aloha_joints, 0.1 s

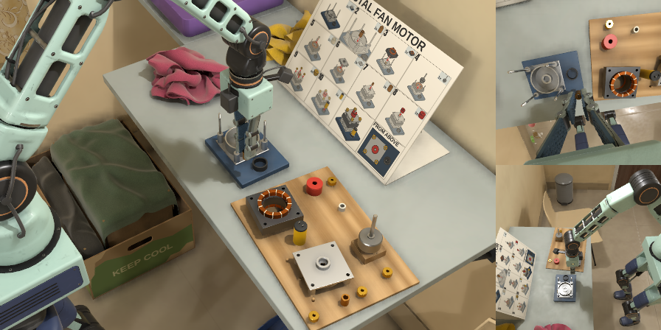R joints 0 36 4 104 -4 40 6, 520 27 109, 0 0 -100, 0 -100 0, 14. Torso joints 409. Base. Camera -60 -761 1092, 41 55 -73, 80 -59 0
[-0.007, 0.630, 0.063, 1.812, -0.062, 0.701, 0.106, 0.10, 0.409, 0.000, 0.000, 0.000]

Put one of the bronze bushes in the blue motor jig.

[-0.023, 0.577, 0.068, 1.766, -0.055, 0.807, 0.118, 0.00, 0.409, 0.000, 0.000, 0.000]
